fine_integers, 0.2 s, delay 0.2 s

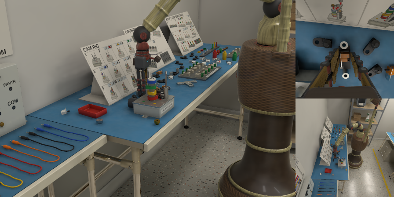R 584 435 35, -1 0 -100, 4 -100 0, 31. Base. Camera -128 1924 615, 39 -85 -35, -91 -41 -2
58425,43492,3533,31385,581,-128,3140,0,0,0

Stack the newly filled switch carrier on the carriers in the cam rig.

58278,43530,6153,31359,1264,-136,3132,-2,-12,0
